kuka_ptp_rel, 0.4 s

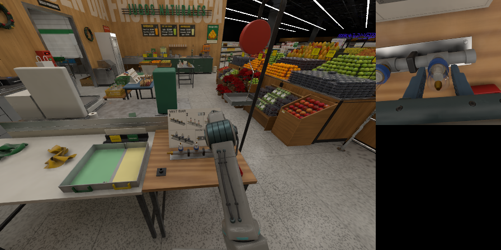R joints -12 50 -22 67 18 67 165, 700 0 96, -1 0 -100, 7 -100 0, 41. Torso joints 477. Camera 13 152 690, 85 2 -53, 3 -100 0

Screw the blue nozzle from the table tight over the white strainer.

PTP_REL {A1 4.58, A2 -1.00, A3 8.78, A4 -0.08, A5 -7.12, A6 -0.91, A7 -30.89}
